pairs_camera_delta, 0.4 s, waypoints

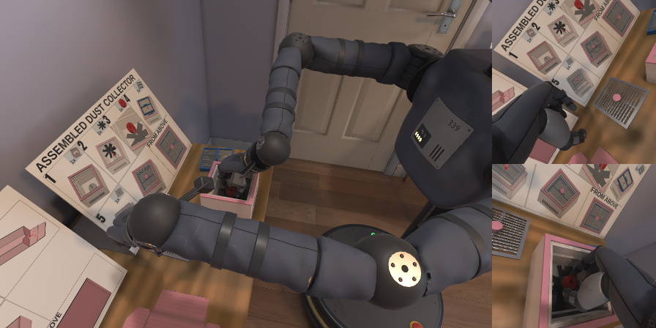R -38 70 774, -3 72 69, -78 -45 43, 12, tips 17 28 124, 16 67 126, 7 44 67, -9 40 59, -21 39 54. L -193 158 569, -3 72 70, 76 47 -45, 23, tips 15 -21 124, 15 -73 125, 7 -44 74, -10 -40 66, -22 -39 59. Camera 1383, 3 -72 -69

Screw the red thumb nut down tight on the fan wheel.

R: position x=+0 y=+0 z=-1 rotation rx=+1.7 ry=-35.6 rz=-34.8 grip=+8 thumb thumb_x=-1 thumb_y=-6 thumb_z=+0 index index_x=-1 index_y=+4 index_z=+0 middle middle_x=+0 middle_y=+0 middle_z=+6 ring ring_x=+0 ring_y=+0 ring_z=+4 little little_x=+1 little_y=-1 little_z=+2 | L: position x=+0 y=+0 z=+0 grip=-1 thumb thumb_x=+0 thumb_y=+0 thumb_z=+0 index index_x=+0 index_y=+1 index_z=+0 middle middle_x=+0 middle_y=+0 middle_z=+0 ring ring_x=+0 ring_y=+0 ring_z=+0 little little_x=+1 little_y=+0 little_z=+0
